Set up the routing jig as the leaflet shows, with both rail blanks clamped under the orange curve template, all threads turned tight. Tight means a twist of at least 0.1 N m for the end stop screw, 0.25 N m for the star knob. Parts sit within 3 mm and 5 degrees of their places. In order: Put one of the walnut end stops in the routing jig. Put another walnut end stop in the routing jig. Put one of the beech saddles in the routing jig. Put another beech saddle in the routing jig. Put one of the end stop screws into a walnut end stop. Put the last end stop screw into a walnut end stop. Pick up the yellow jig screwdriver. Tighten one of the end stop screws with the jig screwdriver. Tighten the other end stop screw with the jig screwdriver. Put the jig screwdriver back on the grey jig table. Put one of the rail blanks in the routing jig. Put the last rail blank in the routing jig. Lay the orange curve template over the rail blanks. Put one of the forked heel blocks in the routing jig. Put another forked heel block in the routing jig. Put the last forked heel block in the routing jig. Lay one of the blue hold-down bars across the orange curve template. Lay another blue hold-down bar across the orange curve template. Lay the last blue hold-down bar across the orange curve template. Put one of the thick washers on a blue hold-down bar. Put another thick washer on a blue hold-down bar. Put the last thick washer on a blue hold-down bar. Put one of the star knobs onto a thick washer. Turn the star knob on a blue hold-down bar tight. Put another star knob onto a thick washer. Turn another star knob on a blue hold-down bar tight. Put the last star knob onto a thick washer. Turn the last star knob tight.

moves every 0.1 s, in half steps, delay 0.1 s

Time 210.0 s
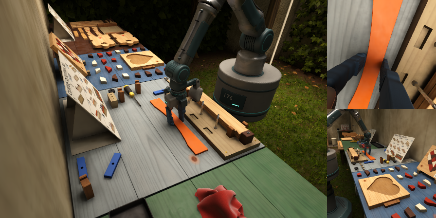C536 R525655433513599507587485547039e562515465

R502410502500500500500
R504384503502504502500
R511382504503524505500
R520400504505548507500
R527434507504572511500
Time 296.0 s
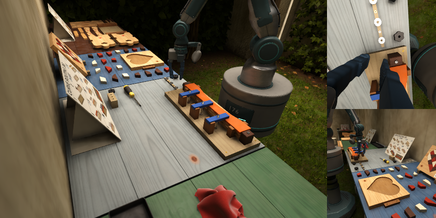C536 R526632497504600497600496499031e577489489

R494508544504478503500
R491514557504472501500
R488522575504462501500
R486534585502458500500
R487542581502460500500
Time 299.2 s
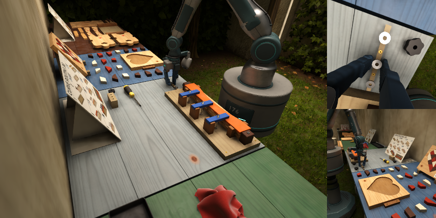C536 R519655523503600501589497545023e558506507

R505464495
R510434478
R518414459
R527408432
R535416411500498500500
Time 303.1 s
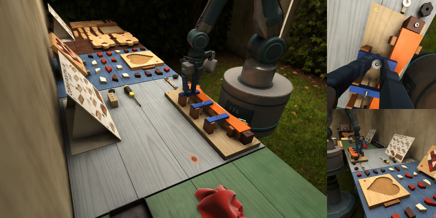C536 R540634465502600501588498548023e584486473

hold
hold
R502498500500500500510
R502498500500500500507
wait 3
R504500501
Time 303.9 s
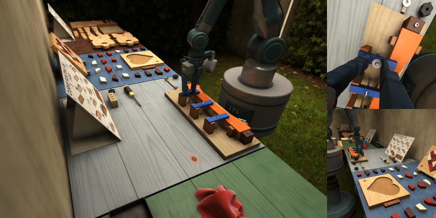C536 R540634465502600501588498548030e584486473

R506500501
hold
R506500501
hold
hold
R506496501
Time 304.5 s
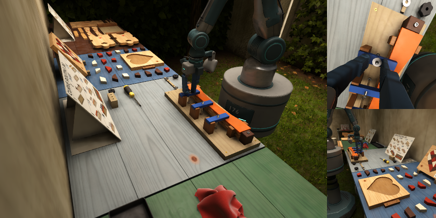C536 R541634465502600501588498548030e584486473

R506476501
R504456509
R493452546
R484466585500502500500
R476488603
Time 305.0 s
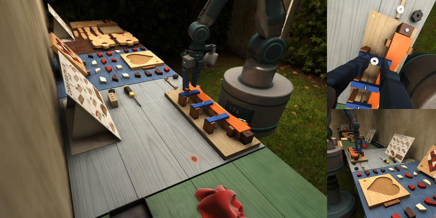C536 R540627470502600500588498548030e591483476

R475504599
R481510578
R487508557
R491508549504502501500
R487510559
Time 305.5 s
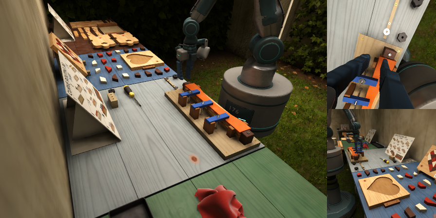C536 R535628490502600500588498548030e587484484

R478518585
R468524606
R462528617502502500500
R459528612
R462526593502502500500
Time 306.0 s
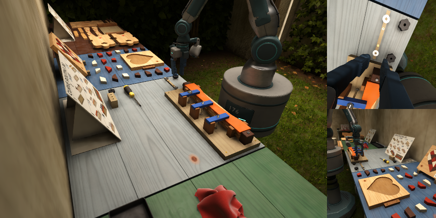C536 R527633514502600500589498546030e578489495

R467522567
R475516546
R479512537
R473518544502502500500
R463526556
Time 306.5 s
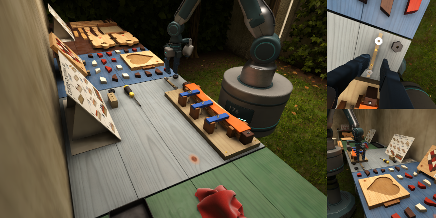C536 R520639528502600500589498546030e569496504

R468532551502502500500
R479526535
R493514515
hold
hold
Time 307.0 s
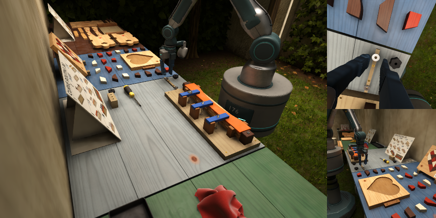C536 R514645538503600501589497545030e562503511

hold
R498512500
R496528499500500502500
R496540497
R500538498
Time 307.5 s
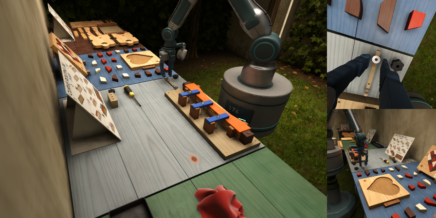C536 R513649538502600501589498545030e560505512

R500530498
R500520498
R500512500
R502506500
R502502500
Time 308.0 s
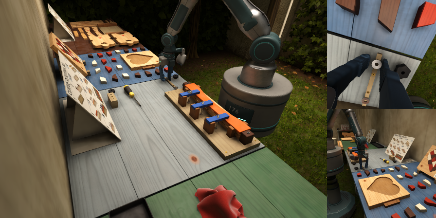C536 R512655537502600501589498545030e556510514

hold
R502502500500500500489
hold
hold
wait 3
R502502500500500502495
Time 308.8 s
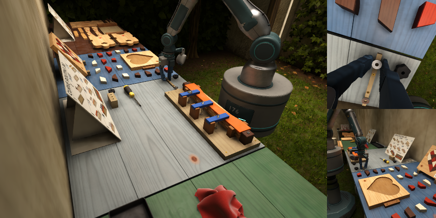C536 R512655537502600501589498545023e556510514

hold
hold
R505486497
R510468492
R524444478
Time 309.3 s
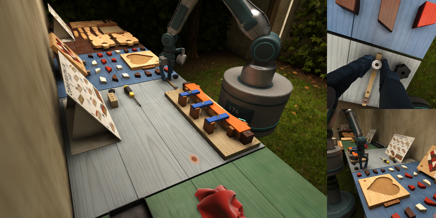C536 R512655537502600501589498545023e557509514

R542432463
R549438456500500498500
R547454458
R535472468
R528480473
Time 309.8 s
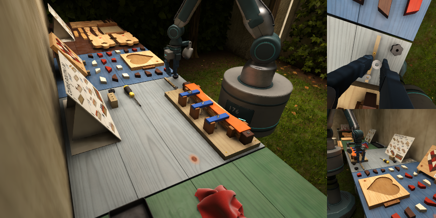C536 R520642530501600502589498545023e568498506

R531480465
R538472448
R547466421
R553464400
R552466386
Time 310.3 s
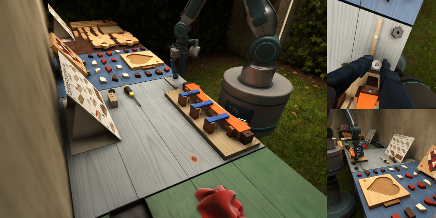C536 R529636517502600502589498545023e576491498

R549468381
R543472382
R539474389
R530480408
R522484429
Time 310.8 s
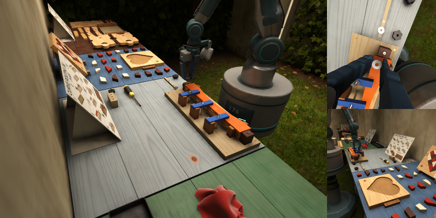C536 R540628488502600503589497545023e590484483

R516490448
R515490454
R517488442
R521484421
R530482396
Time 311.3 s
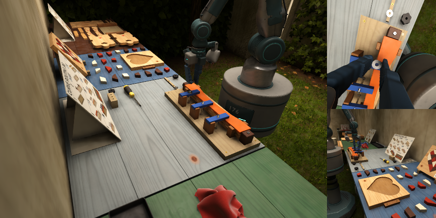C536 R544625473502600502589497545023e595482478

R532480382
R534482386
R529488400
R520494424
R513500452
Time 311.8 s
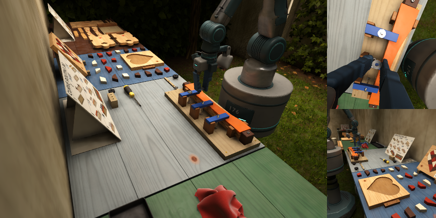C536 R551622447502600503589497545023e601481470

R506502477
hold
hold
hold
hold
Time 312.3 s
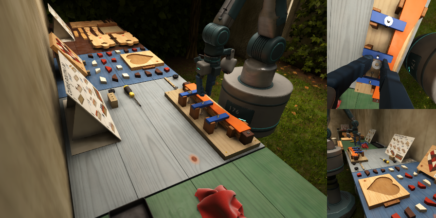C536 R553622440503600501589497545023e600481468

R502512500
R502526500
R502536502
R502536502
R502534502
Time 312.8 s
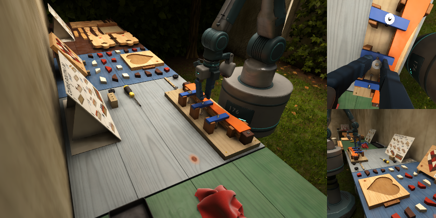C536 R553628440503600501589497545023e596483466

R502528500
R502522500
R502516500
hold
hold
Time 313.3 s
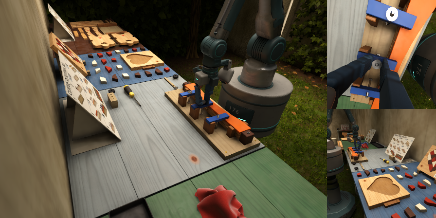C536 R553634440503600501589497545023e590485462

R502498500
hold
hold
hold
R502498500500500500510
R502498500500500500507
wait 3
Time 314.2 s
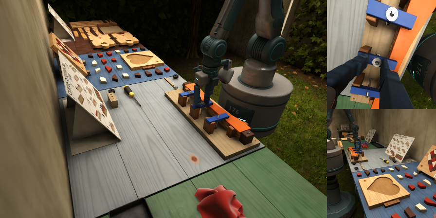C536 R553634440503600501589497545030e590485462

R504498503
R506500503
hold
hold
hold
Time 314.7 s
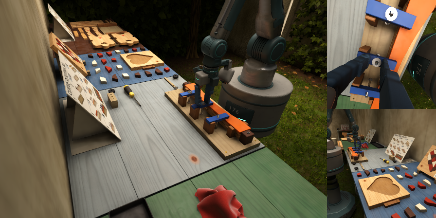C536 R553634440502600501589497545030e590485462

R506478503
R504456509
R493444535
R478448565
R464464595
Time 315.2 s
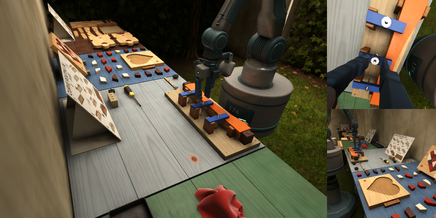C536 R552626445502600501589497545030e596483467

R457482612
R455494620
R455498622
R455498622
R456500624
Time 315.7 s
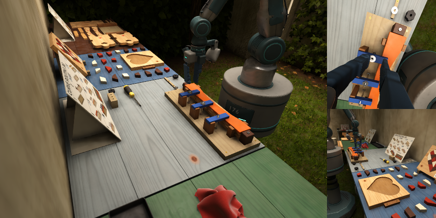C536 R541622472503600500589498545030e597482477

R454500624
R457508622
R459528612
R465554599
R474578572
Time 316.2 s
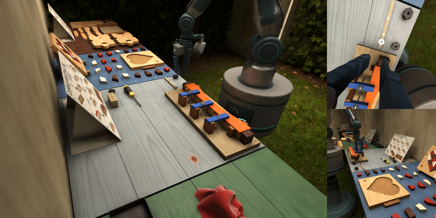C536 R531626502503600500589498545030e587485488

R485590546
R494580519
R499558506
R502528500
hold
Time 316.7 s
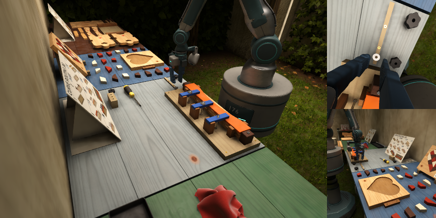C536 R527644510503600501589497545030e568495497

hold
R502498500
hold
hold
R500514500
R498530500500500502500
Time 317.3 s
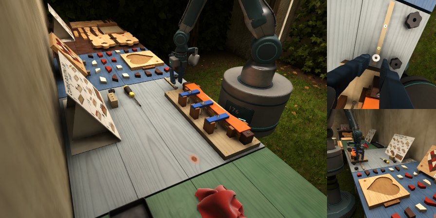C536 R527645510502600501589497545030e567496497

R498540500
R500538498
R502530498
R500520498
R500512500
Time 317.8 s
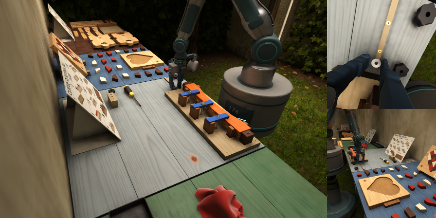C536 R527654510502600501589498545030e560501499

R500508500
hold
R502504500502500500489
hold
hold
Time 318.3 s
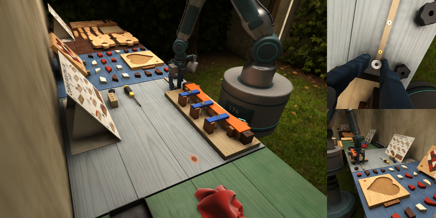C536 R526655510502600501589498545030e559502499

hold
hold
hold
R502486498500500500495
R502462498
R507426493
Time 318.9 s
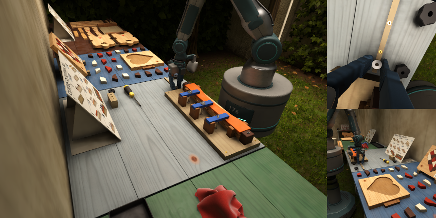C536 R526654509502600501589497545023e559502499

R513402484
R520396469
R526406458
R528436458
R523462462
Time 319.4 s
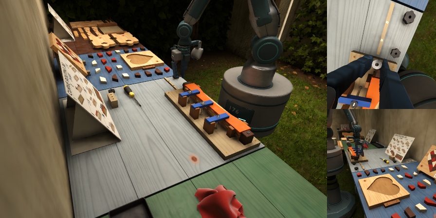C536 R530632503501600502589498545023e578489491

R523482464
R524486460498502500500
R532486439
R541482414
R549482391500500500500
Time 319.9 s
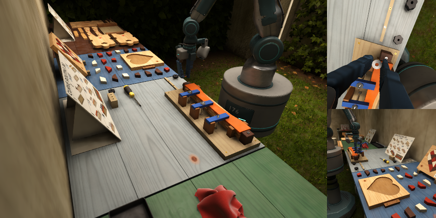C536 R536627491502600502590498544023e587485485

R553482382
R554484378
R551484381
R544488396
R534490417
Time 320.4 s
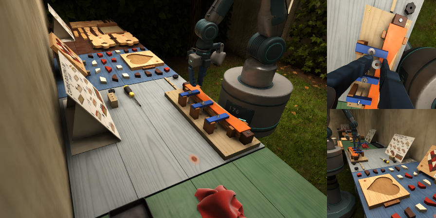C536 R548623462501600503590497544023e599481475

R523494441
R519494455496502499500
R523494445
R528492426
R537492401
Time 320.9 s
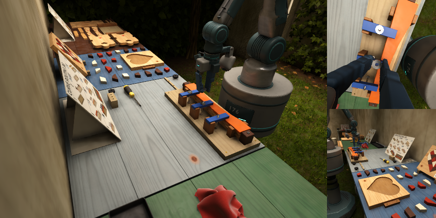C536 R554622446502600502590498543023e602481471

R544492386
R548494385
R542496396
R531502424
R519504453
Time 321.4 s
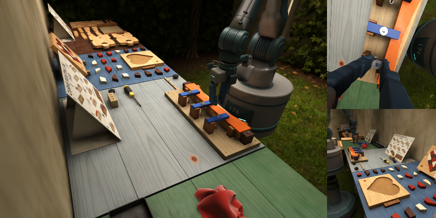C536 R563621422501600503590498543023e603482462

R510504479
R505500493
hold
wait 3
R500498502
R499498504
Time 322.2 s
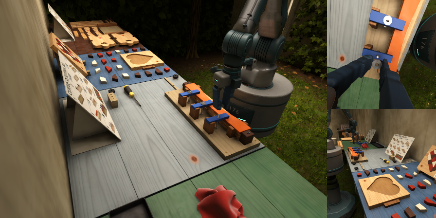C536 R566622415502600501590497543023e603483459

hold
hold
hold
R500514500
R500528500
R500538502500502498500
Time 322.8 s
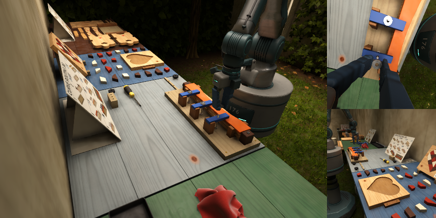C536 R565624416502600501590498543023e602483458

R502536502
R502534502498500500500
R502528502
R500522502
R502516500
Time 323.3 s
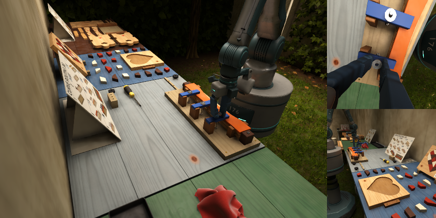C536 R565633416503600501590497543023e596486452

R502508500
hold
hold
R502498500
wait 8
R502498502500500500510
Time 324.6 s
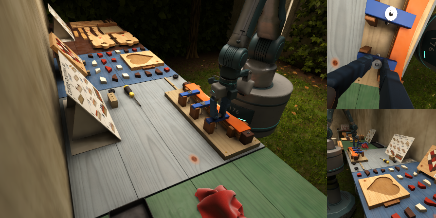C536 R565634416503600501590497543023e595487450

R502498502500500500507
hold
hold
hold
R504500503
hold
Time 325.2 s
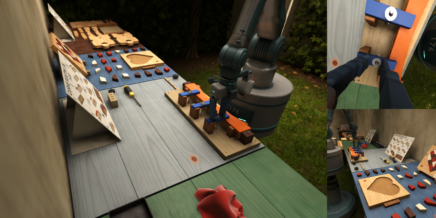C536 R565634416503600501590497543030e595487451

R504502503
hold
hold
R504478503
R501456506
R476442520500498500500
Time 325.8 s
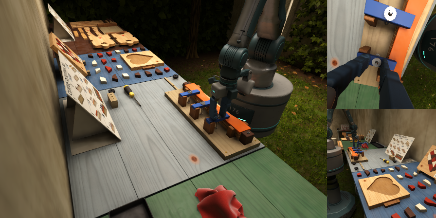C536 R565633416503600501590497543030e596486451

R444446536500496500503
R413468553500494500500
R396490564500492500500
R387506568502490502500
R387510568502490502500
